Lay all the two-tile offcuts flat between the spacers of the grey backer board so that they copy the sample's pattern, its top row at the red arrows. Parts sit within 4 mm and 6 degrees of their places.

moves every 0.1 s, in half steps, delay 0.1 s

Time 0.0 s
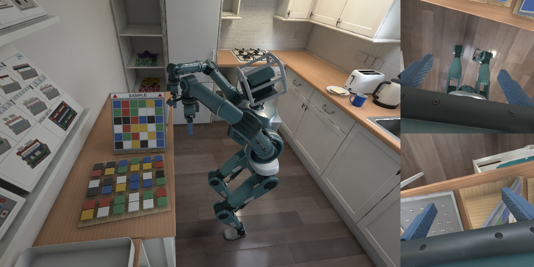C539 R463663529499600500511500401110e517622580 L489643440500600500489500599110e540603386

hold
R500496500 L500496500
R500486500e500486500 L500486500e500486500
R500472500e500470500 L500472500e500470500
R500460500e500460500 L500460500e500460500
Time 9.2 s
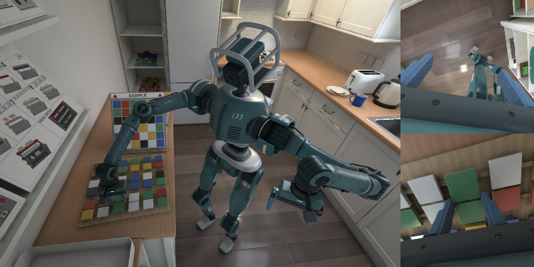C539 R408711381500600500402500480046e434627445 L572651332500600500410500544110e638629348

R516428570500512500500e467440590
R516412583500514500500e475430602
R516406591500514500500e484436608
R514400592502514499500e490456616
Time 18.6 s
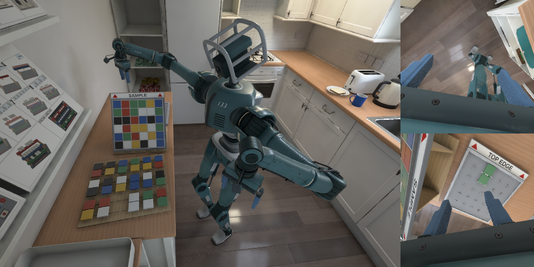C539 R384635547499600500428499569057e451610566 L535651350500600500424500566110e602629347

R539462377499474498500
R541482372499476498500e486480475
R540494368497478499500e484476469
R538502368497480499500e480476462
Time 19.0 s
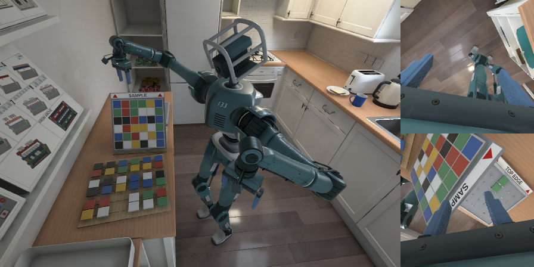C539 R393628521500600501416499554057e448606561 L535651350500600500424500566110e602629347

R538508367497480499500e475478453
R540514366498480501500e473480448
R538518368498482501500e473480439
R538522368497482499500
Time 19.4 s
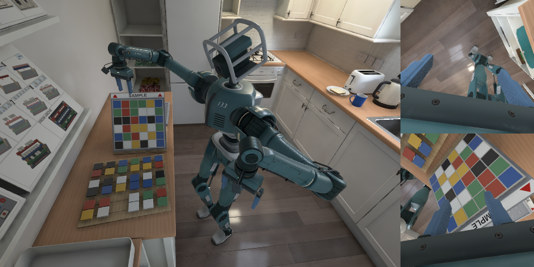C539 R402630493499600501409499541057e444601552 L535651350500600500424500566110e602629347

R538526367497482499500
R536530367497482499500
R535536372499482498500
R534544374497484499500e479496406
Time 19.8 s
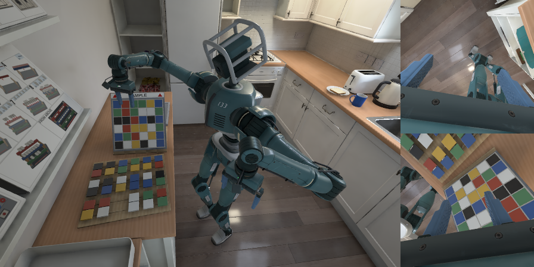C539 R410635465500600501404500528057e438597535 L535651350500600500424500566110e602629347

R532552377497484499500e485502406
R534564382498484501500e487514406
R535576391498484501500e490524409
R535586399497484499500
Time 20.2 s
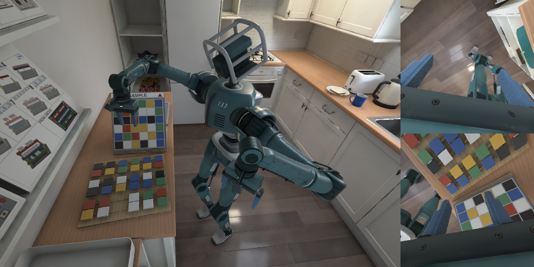C539 R417647439500600501401500516057e434598514 L535651350500600500424500566110e602629347

R537594404497482499500
R536598409498482501500
R536602413498484501500
R537604417498484501500
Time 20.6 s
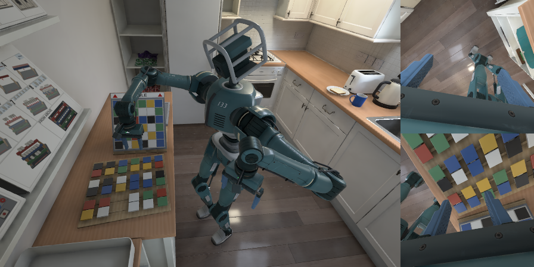C539 R425667419500600501400500503057e434606495 L535651350500600500424500566110e602629347

R536606420498484501500
R536608422498484501500
R535608424498484501500
R531598432498484501500
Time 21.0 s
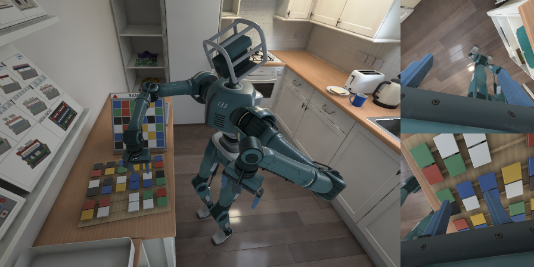C539 R433689402500600501400500491057e438619477 L535651350500600500424500566110e602629347

R528586441498486501500
R522570455500490500500
R516556464498492501500
R511540476498494501500
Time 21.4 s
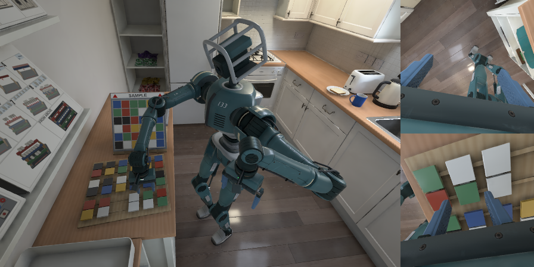C539 R439706390501600501402501481057e448632463 L535651350500600500424500566110e602629347

R506524486
R502512493
hold
hold
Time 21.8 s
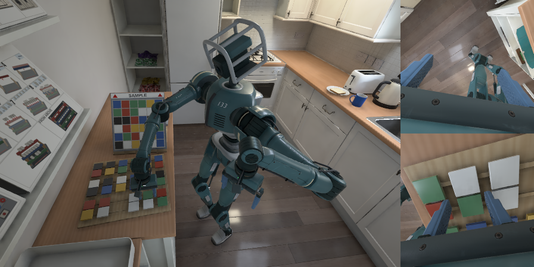C539 R440710387500600500402500479057e453637459 L535651350500600500424500566110e602629347

hold
R498516501
R496532501500498500500
R499530503
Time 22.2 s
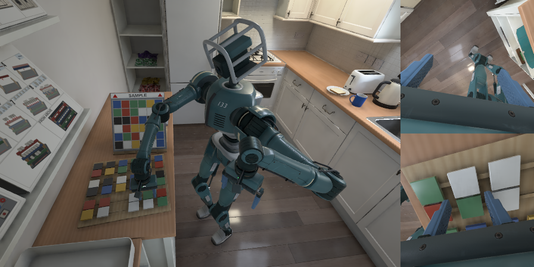C539 R440713387500600500402500479057e453638458 L535651350500600500424500566110e602629347

R498516501
R498508501
R500502500
R500500500
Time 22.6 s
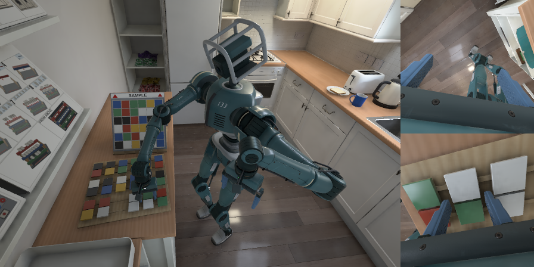C539 R440716387500600500402500478057e454640458 L535651350500600500424500566110e602629347

R500498500501500502481
hold
R500500500500500500500
hold
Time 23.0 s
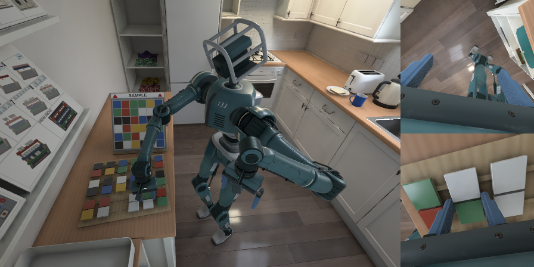C539 R440716388500600500402500478046e454640458 L535651350500600500424500566110e602629347

hold
hold
R499488498
R498474501
R492462513
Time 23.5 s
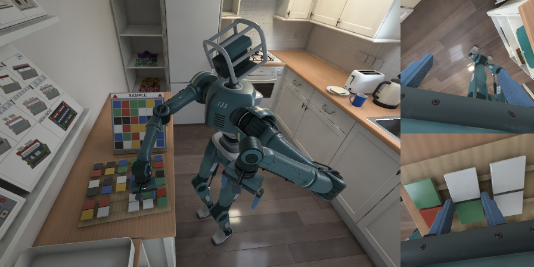C539 R440714387500600500402500478046e454640458 L535651350500600500424500566110e602629347

R484454528
R474436544500502500500
R469422554
R463410564e449432571 Le502500499
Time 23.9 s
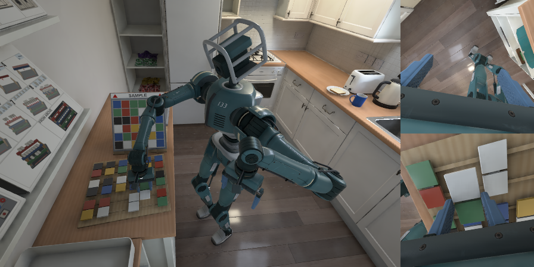C539 R436703395499600500402499479046e446632465 L535651349500600500424500566110e602629347

R460402571e457426576
R457398576500502500500e463432581
R457398576
R458398578502502499500
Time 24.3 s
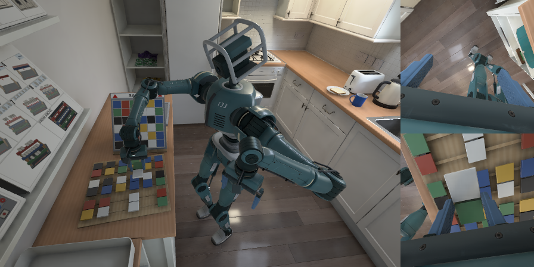C539 R427682410499600499402499480046e436617481 L535651350500600500424500566110e602629347

R458400578502502499500
R456404581
R457406583
R458408587502502499500
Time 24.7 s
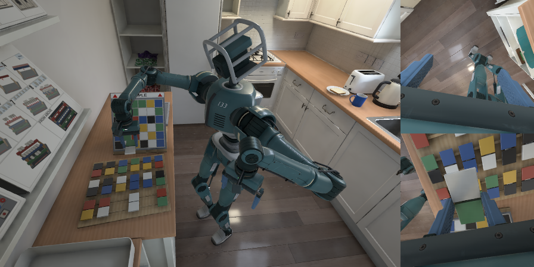C539 R418661427499600500402499481046e433607499 L535651350500600500424500566110e602629347

R457412591
R457420597500502500500
R457428604500504500500
R459438611e514482579
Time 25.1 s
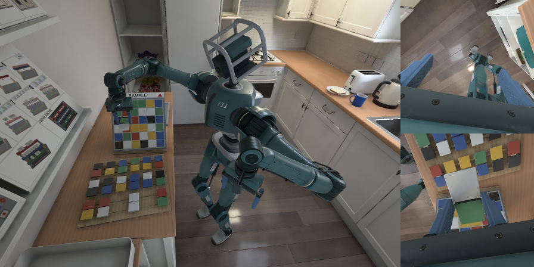C539 R409643447499600499402499483046e433600515 L535651349500600500424500566110e602629347

R461450615502502499500e519486580
R462460619502502499500
R461468623
R462474625502502499500
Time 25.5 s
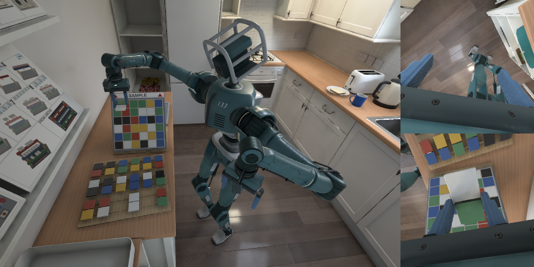C539 R401633472500600500401500484046e437598533 L535651350500600500424500566110e602629347

R464478627
R464484627502502499500
R464488627500504500500
R464492627e526512550
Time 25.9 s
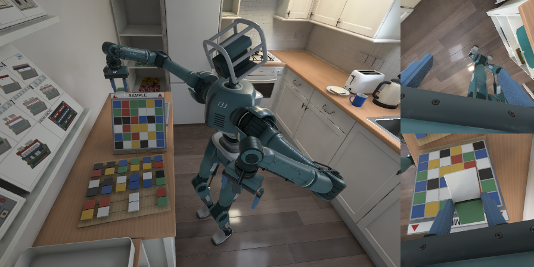C539 R393628500500600500401500486046e441601548 L535651350500600500424500566110e602629347

R467496628503502501500e524510543
R469502627503502501500e520512536
R469510627
R469520627502502499500
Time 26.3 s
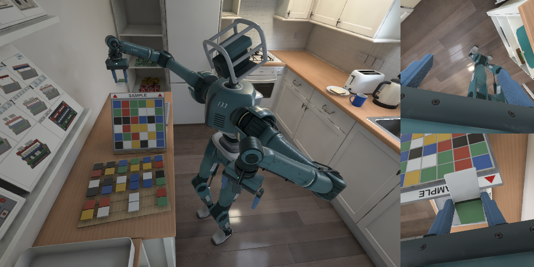C539 R386628527500600499401500487046e446604557 L535651350500600500424500566110e602629347

R472534624502504499500
R478552616
R486570609501502502500
R496584600
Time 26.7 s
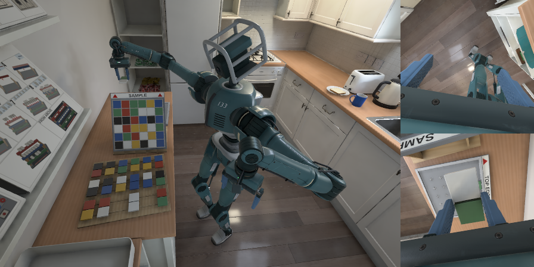C539 R380637553501600499401501489046e449609563 L535651350500600500424500566110e602629347

R504594593503502501500
R516598585
R527600580500502500500
R536600575500504500500
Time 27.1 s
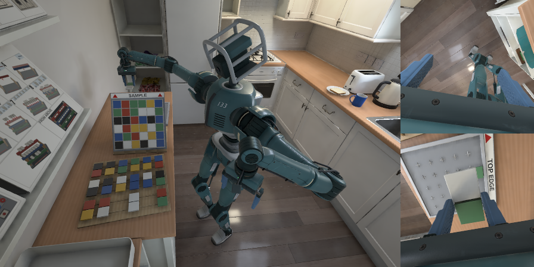C539 R382658573500600500400500490046e454618571 L535651350500600500424500566110e602629347

R541600571
R547600569
R551600570
R551598568500502500500
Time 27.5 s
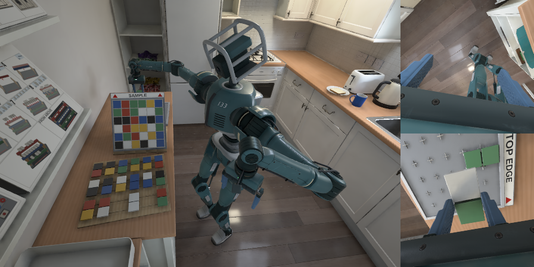C539 R391680588500600500400500492046e464626579 L535651350500600500424500566110e602629347

R550598566e540524519 Le501500502
R548588558501502502500
R541576550
R534562542500502500500
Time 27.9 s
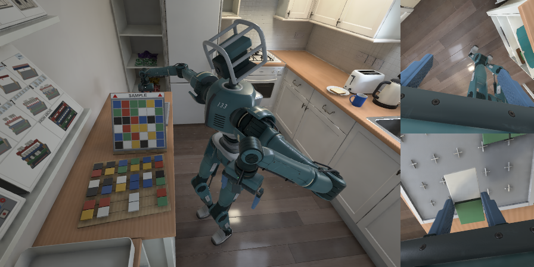C539 R401701601500600500400500493046e473631584 L535651350500600500425500566110e602629347

R527548531
R519532521e500492500
R512518513
R504508507
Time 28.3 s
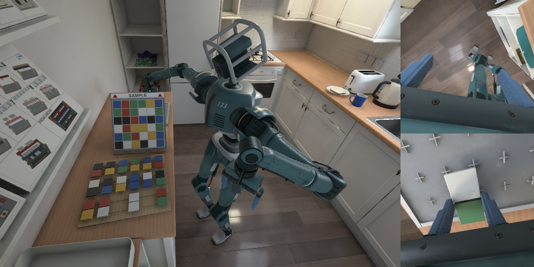C539 R407711608500600500400500494046e474631584 L535651350500600500424500566110e602629347

hold
hold
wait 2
R499500498
R499500496
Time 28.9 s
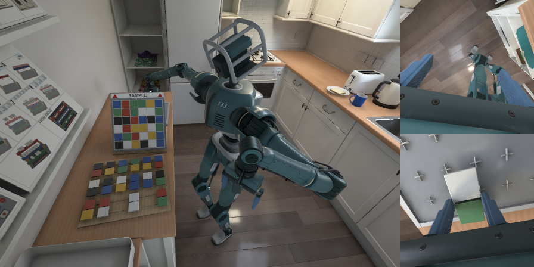C539 R407711608500600500400500494046e473630584 L535651350500600500424500566110e603629348

hold
hold
hold
R500514500
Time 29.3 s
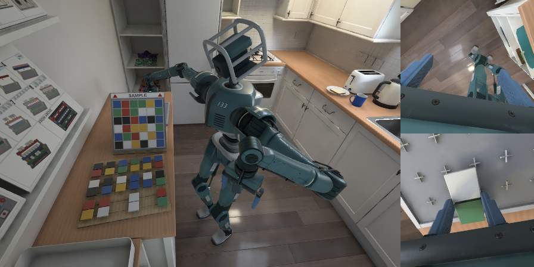C539 R407711608500600500400500494046e473630584 L535651350500600500424500566110e603629348

R500528500
R500528500
R501518502
R500508500
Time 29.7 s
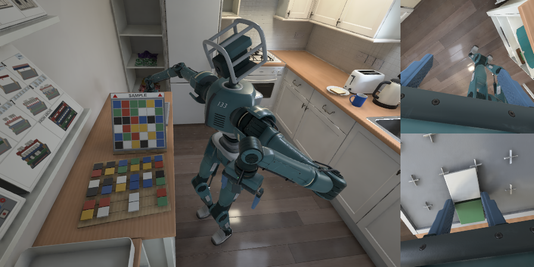C539 R407716608500600500400500494046e471630583 L535651350500600500424500566110e603629348

R502504499500500500511
hold
hold
R500500500
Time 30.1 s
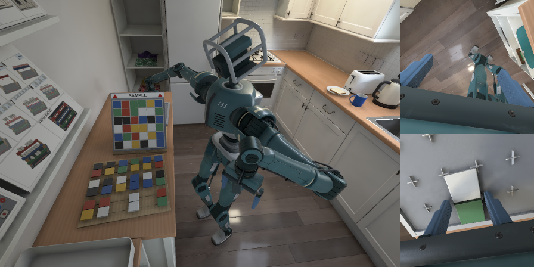C539 R407717608500600500400500494057e470630582 L535651350500600500424500566110e603629348

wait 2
R500488500
R499474498
R493464483500498500500
R485460465500496500500
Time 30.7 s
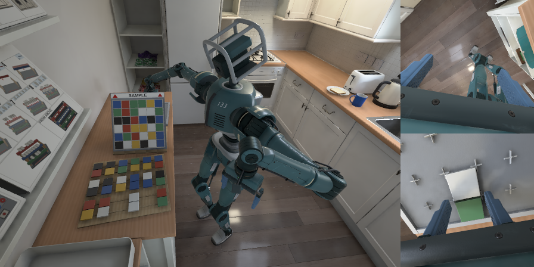C539 R407715607500600500400500494057e472630583 L535651350500600500424500566110e603629348

R477448446500494500500
R472434431500492500500
R467420420500492500500
R461412416500492500500
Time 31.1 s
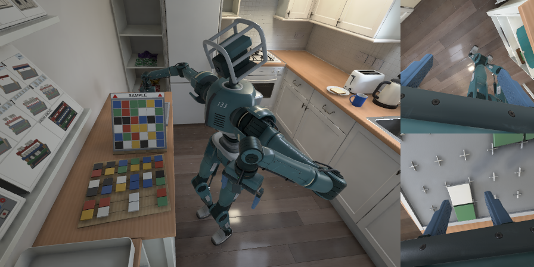C539 R403703597500600500401500490057e475630585 L535651350500600500424500566110e603629348

R457408415500490500500
R456408420499490498500
R453404425499490498500
R451400430500492500500
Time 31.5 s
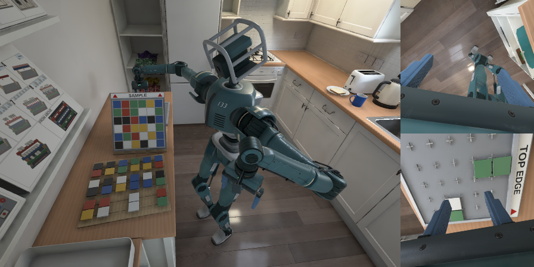C539 R394683579500600500402500483057e469628582 L535651350500600500424500566110e603629348

R450398434500492500500
R452396440499492498500
R459390442499494498500e443456447
R469388443500496500500e450450449
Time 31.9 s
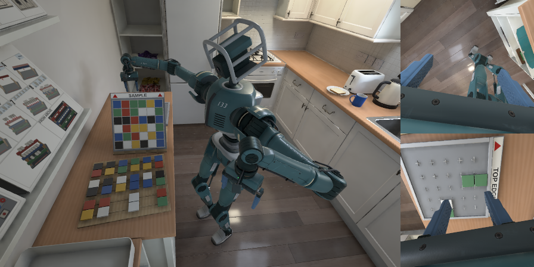C539 R384661565500600500403500477057e456622573 L535651350500600500424500566110e603629348

R484388436500496500500e464452453
R499398423500498500500e472456458
R511422402e482464468
R521452387500502500500e488470476
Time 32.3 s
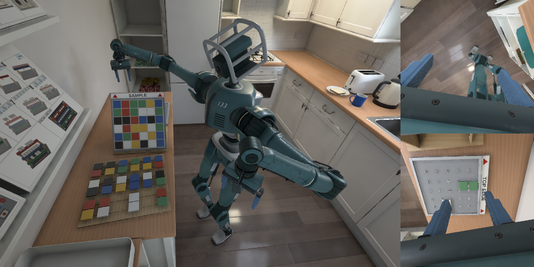C539 R380637551500600500403500474057e448612563 L535651350500600500424500566110e603629348

R526478376500504500500e489480478
R529494371500504500500e486488475
R531504371498504501500e480492471
R533508370497506499500e481490466
